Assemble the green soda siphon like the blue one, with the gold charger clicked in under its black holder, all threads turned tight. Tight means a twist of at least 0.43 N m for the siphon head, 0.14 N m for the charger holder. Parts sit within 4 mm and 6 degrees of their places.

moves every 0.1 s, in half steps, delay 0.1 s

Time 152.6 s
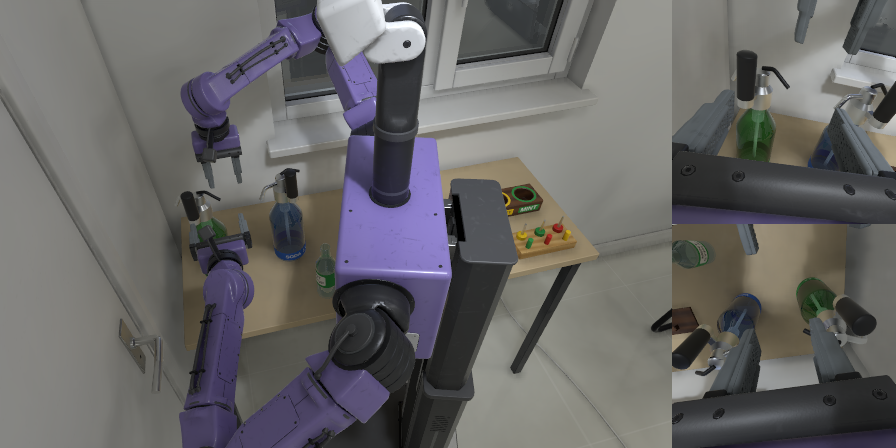C545 R439671453499600500404499473051e498609512 L435683432471514595596500529094e458676297

hold
hold
hold
hold
hold
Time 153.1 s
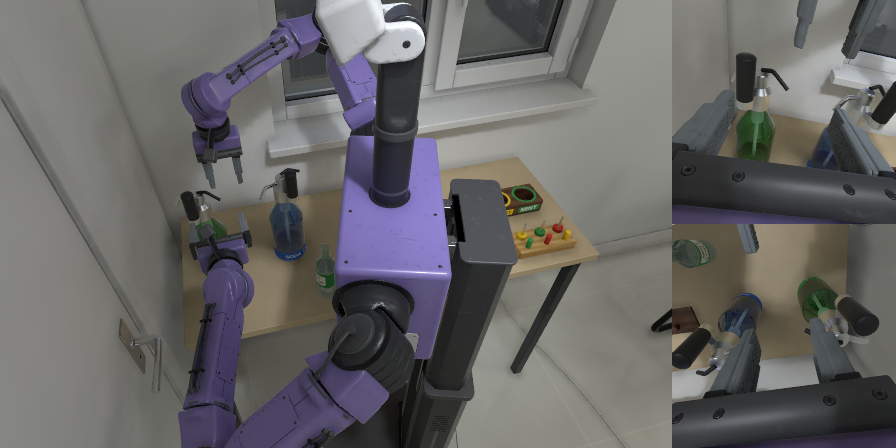C545 R439671453500600500404500473051e498609512 L435682432471514595596500529094e458676297

hold
hold
hold
hold
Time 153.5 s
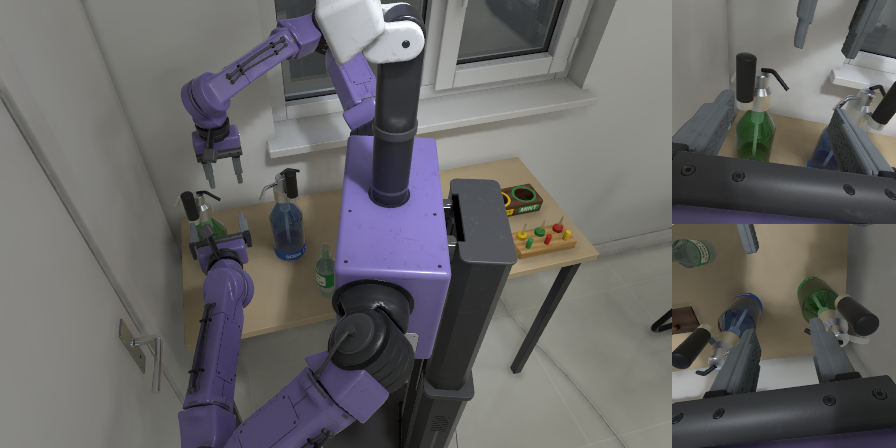C545 R439671453500600500404500473051e498609512 L435682432471514595596500529094e458676297

hold
hold
hold
hold
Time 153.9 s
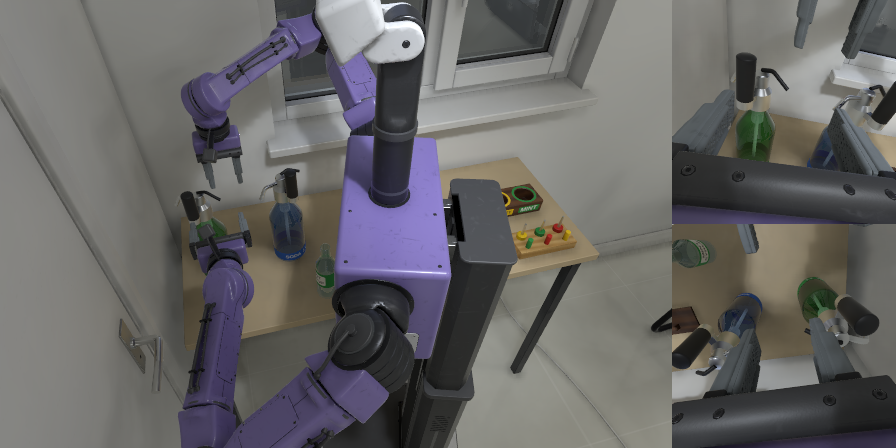C545 R439671453500600500404500473051e498609512 L435682432471514595596500529094e458676297

done
